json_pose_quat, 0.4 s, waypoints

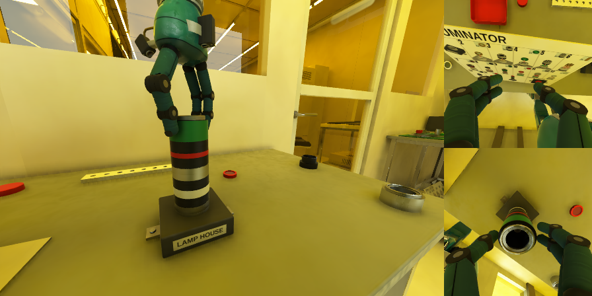R 428 -84 181, 0 -1 -100, 73 -68 1, 63, tips 0 -41 146, 12 40 146, -12 40 147. L 359 330 306, 24 0 -97, 0 -100 0, 51, tips 0 35 145, 12 -33 146, -12 -34 146. Base. Camera 191 -38 193, 89 -39 -22, -40 -91 0
{"right": {"position": [0.428, -0.084, 0.181], "rotation": [0.003, 0.916, 0.401, -0.001], "gripper": 0.063, "thumb": [0.000, -0.041, 0.146], "index": [0.012, 0.040, 0.146], "middle": [-0.012, 0.040, 0.147]}, "left": {"position": [0.359, 0.330, 0.306], "rotation": [0.000, 0.993, -0.001, 0.119], "gripper": 0.051, "thumb": [0.000, 0.035, 0.145], "index": [0.012, -0.033, 0.146], "middle": [-0.012, -0.034, 0.146]}, "base": [0.000, 0.000, 0.000]}

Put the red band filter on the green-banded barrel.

{"right": {"position": [0.456, -0.111, 0.234], "rotation": [0.003, 0.931, 0.366, 0.000], "gripper": 0.032, "thumb": [0.000, -0.020, 0.142], "index": [0.012, 0.023, 0.144], "middle": [-0.012, 0.023, 0.145]}, "left": {"position": [0.359, 0.330, 0.305], "gripper": 0.052, "index": [0.012, -0.034, 0.146], "middle": [-0.012, -0.035, 0.146]}}
